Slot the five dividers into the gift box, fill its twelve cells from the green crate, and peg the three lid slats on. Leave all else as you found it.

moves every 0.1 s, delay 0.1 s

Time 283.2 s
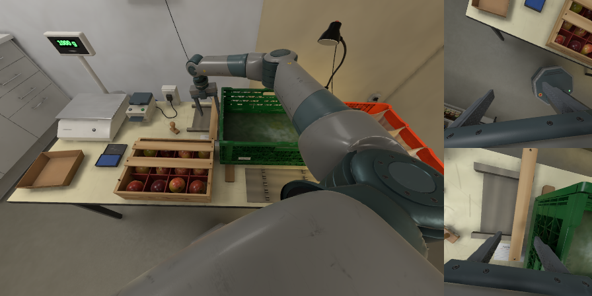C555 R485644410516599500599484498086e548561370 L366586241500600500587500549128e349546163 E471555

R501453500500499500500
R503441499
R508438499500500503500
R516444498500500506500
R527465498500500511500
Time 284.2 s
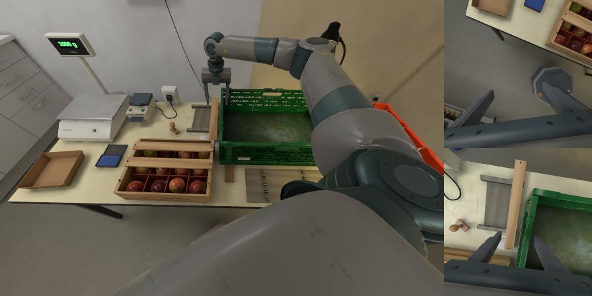C555 R495628410500600500600500498086e569553369 L366586241500600500587500549128e348546163 E471555

R500547499e495524499
R501532499
R502518499
hold
hold
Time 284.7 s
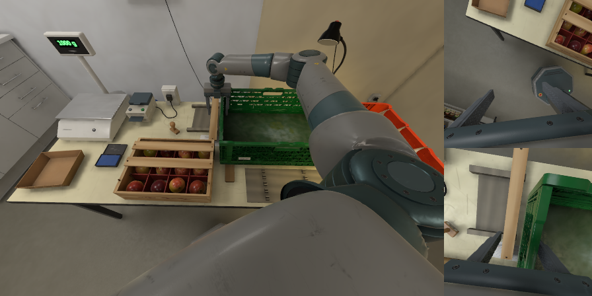C555 R495643410500600500600500498086e569560368 L366586241500600500587500548128e348546163 E471555

hold
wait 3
R500499499
hold
hold
R501487499
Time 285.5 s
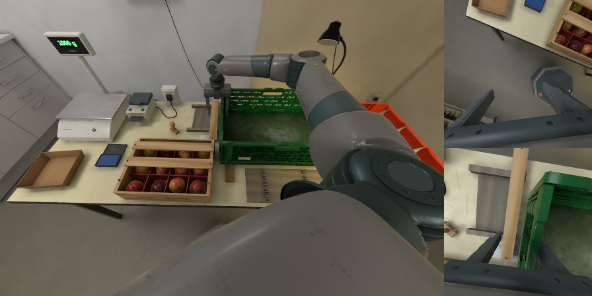C555 R495644410500600500600500498086e568561368 L366586241500600500587500549128e348546163 E471555

R501473499
R501453500
R500441499
R496435500500500498500
R490441499500500495500
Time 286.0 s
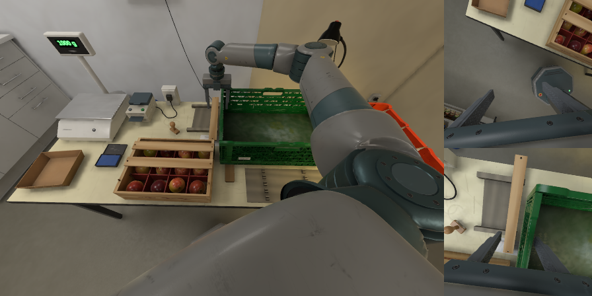C555 R495629410500600500600500498086e570555369 L366586241500600500587500548128e348546163 E471555

R477464499500500489500
R467491500500500485500
R470525500500500487500
R482548500500500492500
R495560499
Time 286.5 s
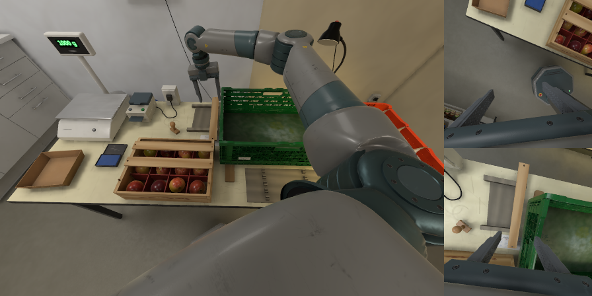C555 R485622410514599500599486498086e553549370 L366586241500600500587500549128e349546163 E471555

R501559499
R502547499
R501533499
R500518500
hold
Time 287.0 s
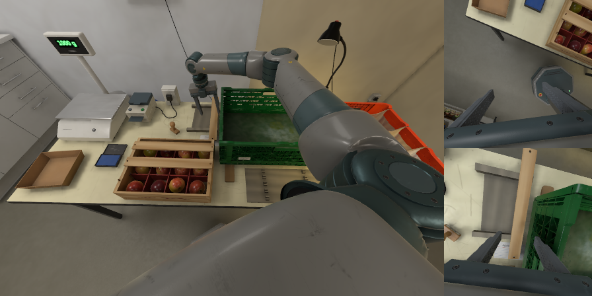C555 R484643410516599499599484498086e547560370 L366586241500600500587500549128e348546163 E471555

hold
R502500499
hold
hold
R501510499
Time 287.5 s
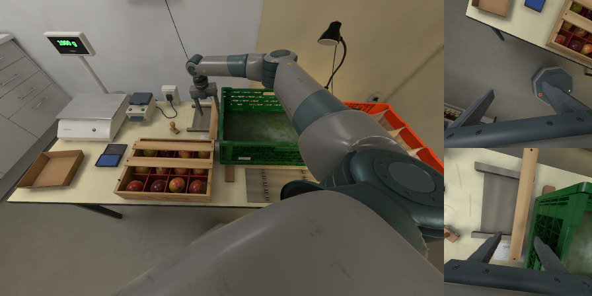C555 R485644410516599500599484498086e547561369 L366586241500600500587500549128e348546163 E471555

R501521499
R502535499
R502542500
R502541500
R501535500
